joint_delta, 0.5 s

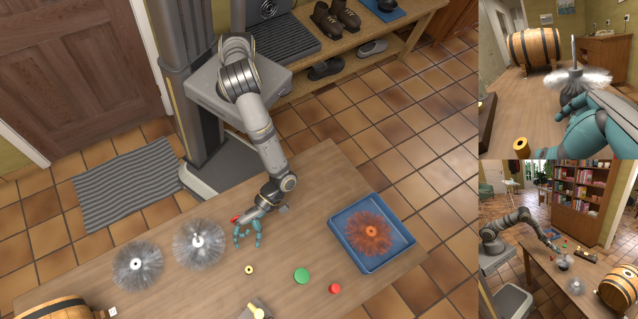R joints 53 57 24 103 65 -67 33, 404 -393 66, 50 -62 -61, -77 -64 1, 29, tips 13 11 105, 13 68 106, 5 36 62. Torso joints 528. Base. Camera 517 -577 956, -30 38 -87, 79 61 0

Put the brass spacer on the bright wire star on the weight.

R491555483426472528487501t500500500i500501500m500500500 B500500500
